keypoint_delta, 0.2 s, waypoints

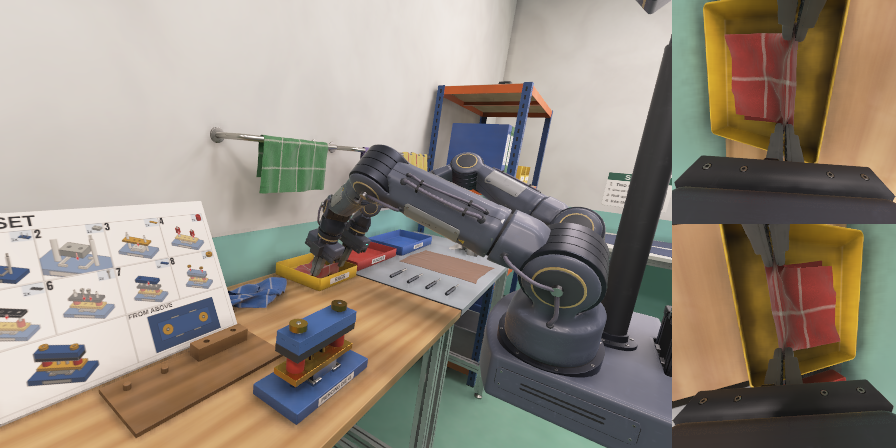R 46 360 1114, -33 94 13, -75 -34 57, 3. L -30 362 1014, -22 94 28, 75 34 -56, 2. Base. Camera 406, 2 20 98, 100 -9 0

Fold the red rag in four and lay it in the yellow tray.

R497512501514504492520510487 L498512502512504488519510483 B500500500
